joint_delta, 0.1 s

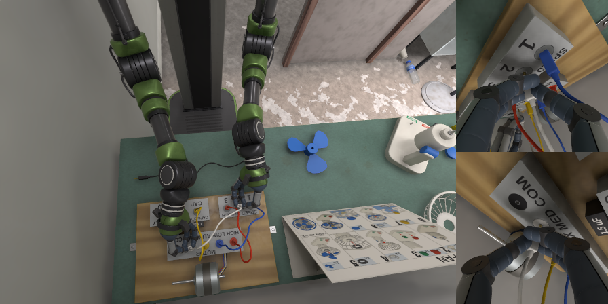R joints -15 20 73 130 40 86, 754 -91 72, 59 17 -79, -70 60 -39, 0, tips 0 -9 143, 12 -1 144, -12 13 146. L joints -15 4 95 144 38 74, 653 91 70, 56 -30 -77, 76 55 34, 0, tips 0 7 143, 12 0 144, -12 -13 147. Torso joints 614. Base. Camera 718 -8 776, -33 10 -94, 13 99 6

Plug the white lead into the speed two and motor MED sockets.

R499500498493498505500t500508497i500496498m500488496 L501500496500499501500t500483491i500510495m500521491 B500500500
